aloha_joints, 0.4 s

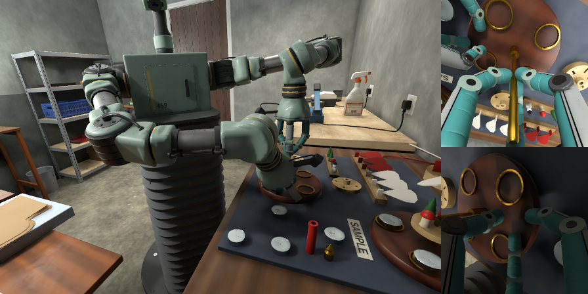R joints 72 -5 -82 66 -101 75 -73, 451 236 53, -26 59 -77, 31 -70 -64, 30, tips 0 -23 146, 20 12 146, -19 12 147. L joints 107 60 -106 126 -116 101 -132, 391 282 133, 0 0 -100, -97 -24 0, 3, tips 0 9 145, 7 -8 146, -8 -2 145. Torso joints 342. Base. Camera 832 -74 352, -89 29 -35, 33 94 -6
[1.864, 1.044, -1.855, 2.204, -2.017, 1.758, -2.306, 0.02, 0.000, 0.009, 0.145, 0.007, -0.008, 0.146, -0.008, -0.002, 0.145, 1.262, -0.088, -1.431, 1.147, -1.759, 1.312, -1.273, 0.21, 0.000, -0.023, 0.146, 0.020, 0.012, 0.146, -0.019, 0.012, 0.147, 0.342, 0.000, 0.000, 0.000]

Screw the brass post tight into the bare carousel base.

[1.868, 1.041, -1.858, 2.202, -2.012, 1.756, -2.356, 0.04, 0.000, 0.012, 0.146, 0.009, -0.009, 0.146, -0.011, -0.003, 0.145, 1.255, -0.090, -1.435, 1.141, -1.763, 1.308, -1.275, 0.25, 0.000, -0.023, 0.146, 0.021, 0.015, 0.147, -0.021, 0.021, 0.148, 0.342, 0.000, 0.000, -0.001]
